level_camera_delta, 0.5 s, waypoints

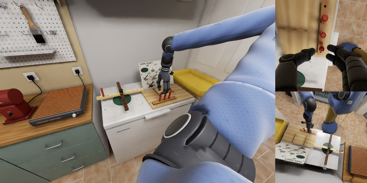R 201 442 639, 0 100 0, 38 0 -92, 33, tips 0 -29 177, 15 27 178, -15 26 178. Base. Head -49 35. Camera 589, 0 58 82, 100 0 0

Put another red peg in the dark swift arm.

R497541501500500500495t500504499i500498500m500498500 B500500500
